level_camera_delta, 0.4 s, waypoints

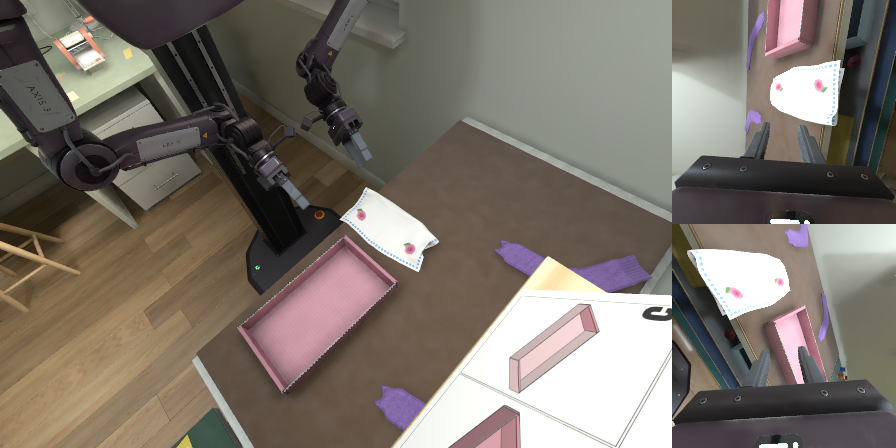R -161 594 438, 58 58 -57, 19 -78 -59, 40. L -12 600 565, 46 54 -71, -37 84 40, 40. Base. Camera 736, -12 84 53, 99 14 0

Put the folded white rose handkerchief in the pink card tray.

R558512575469470497500 L482505515487501491500 B500500500
